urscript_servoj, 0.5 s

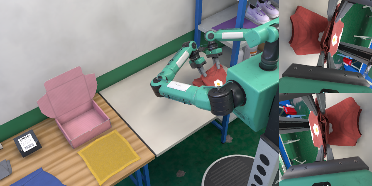R joints 73 33 -80 90 108 -104 -33, 517 -133 933, -56 10 -83, 83 8 -55, 8. L joints 70 17 -77 84 105 -98 -14, 507 -17 931, -54 -18 -82, -83 -7 55, 9. Torso joints 647. Base. Camera -656 995 2243, 66 -31 -69, -50 -86 -9
servoj([1.2811, 0.5688, -1.4035, 1.5680, 1.8817, -1.8065, -0.5706]) # right
rq_move(236) # right
servoj([1.2240, 0.2926, -1.3356, 1.4724, 1.8261, -1.7105, -0.2459]) # left
rq_move(234) # left
set_torso([0.647])
set_base([0.000, 0.000, 0.0000])

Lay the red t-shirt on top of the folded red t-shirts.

servoj([1.2880, 0.5163, -1.4698, 1.4319, 1.9170, -1.8105, -0.6524]) # right
servoj([1.1966, 0.2582, -1.3411, 1.3426, 1.8458, -1.7363, -0.3294]) # left
rq_move(243) # left
set_base([0.000, 0.000, -0.0001])
